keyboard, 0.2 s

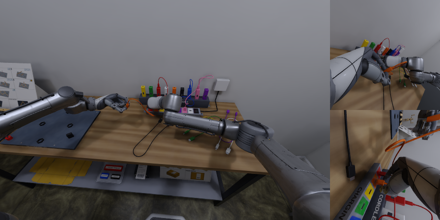R -56 495 586, 8 65 76, -100 1 9, 10, tips 16 32 134, 16 70 136, 7 47 80, -11 43 75. L -187 397 450, 89 34 -31, -33 0 -94, 0, tips 18 -41 122, 19 -63 123, 7 -49 68, -11 -47 60. Base. Head 4 42. Camera 557, 0 68 74, 100 0 0

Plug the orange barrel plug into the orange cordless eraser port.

R> r5 index 0 -1 0 ring 1 0 -2
